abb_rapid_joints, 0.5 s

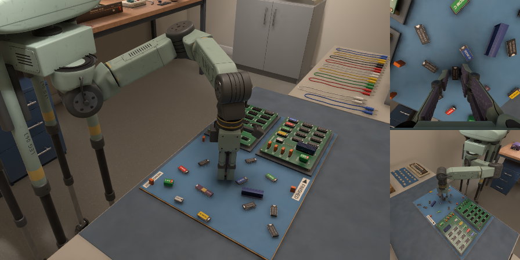R joints -58 109 85 108 71 89 -73, 690 16 31, 0 0 -100, 39 -92 0, 27. Torso joints 592. Base. Camera 877 -584 585, -35 75 -56, 90 43 1
MoveAbsJ [-58.4,108.5,85.5,108.2,70.9,88.5,-73.2], vmax, fine, tool0;
g_MoveTo 26.9;
Set_torso [592.4];
Set_base [0.0,0.0,0.0];

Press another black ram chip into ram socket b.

MoveAbsJ [-58.4,108.4,85.6,108.2,71.1,88.4,-73.2], vmax, fine, tool0;
g_MoveTo 0.0;
